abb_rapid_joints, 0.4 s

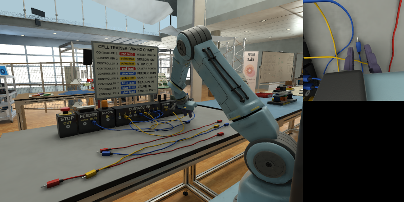R joints -15 34 -39 101 -17 45 58, 564 -192 52, 7 -45 -89, -99 -13 -1, 25. Torso joints 457. Base. Camera -112 507 293, 81 -56 -17, -57 -82 -1
MoveAbsJ [-14.7,34.1,-38.7,101.3,-17.4,45.4,57.8], vmax, fine, tool0;
g_MoveTo 24.7;
Set_torso [456.6];
Set_base [0.0,0.0,0.0];

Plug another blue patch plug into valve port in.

MoveAbsJ [-14.2,34.2,-38.5,101.3,-17.1,45.1,57.6], vmax, fine, tool0;
